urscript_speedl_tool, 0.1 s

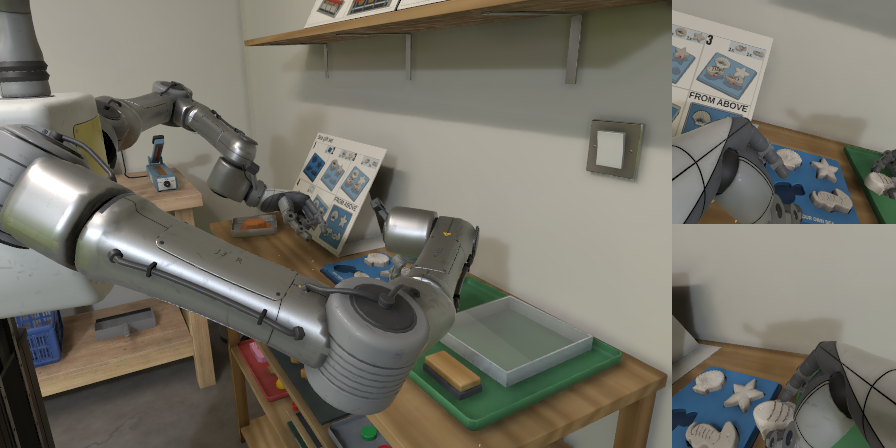R 126 406 922, -33 77 55, 85 0 52, 22, tips 14 23 134, 16 75 135, 7 48 68, -11 47 60. L -62 365 1066, 55 66 -50, -67 0 -74, 19, tips 15 -26 134, 17 -75 135, 7 -47 79, -11 -44 71. Base. Camera 480, -1 31 95, 100 4 0

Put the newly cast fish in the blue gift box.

speedl(in_tool([0.186, -0.013, 0.157, 0.19, 0.00, -0.21]), a=5) # right
rq_move(239) # right
set_thumb([0.000, 0.000, 0.000]) # right
set_index([0.000, 0.000, 0.000]) # right
set_middle([0.000, 0.000, 0.000]) # right
set_ring([0.000, 0.000, 0.000]) # right
speedl(in_tool([-0.003, -0.003, -0.001, 0.00, 0.00, 0.00]), a=5) # left
rq_move(208) # left
set_thumb([0.000, 0.000, 0.000]) # left
set_index([0.000, 0.000, 0.000]) # left
set_middle([0.000, 0.000, 0.000]) # left
set_ring([0.000, 0.000, 0.000]) # left
set_base([0.000, 0.000, 0.00])
